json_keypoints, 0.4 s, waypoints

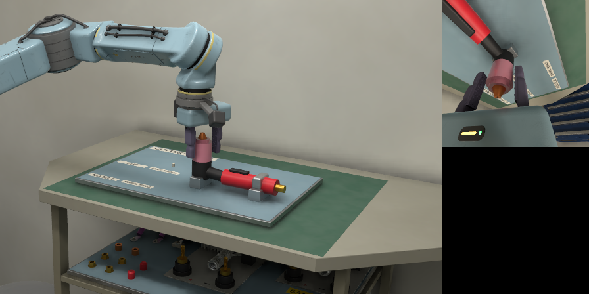R 449 -395 86, 1 0 -100, -93 37 0, 52. Camera -591 -971 443, 86 43 -28, 45 -89 4
{"arm": {"points": [448.0, -395.8, 206.3, 482.1, -408.6, 86.4, 415.4, -381.8, 86.1]}}

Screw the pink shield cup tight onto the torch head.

{"arm": {"points": [443.5, -402.1, 253.4, 486.0, -418.5, 133.5, 402.1, -384.9, 133.2]}}
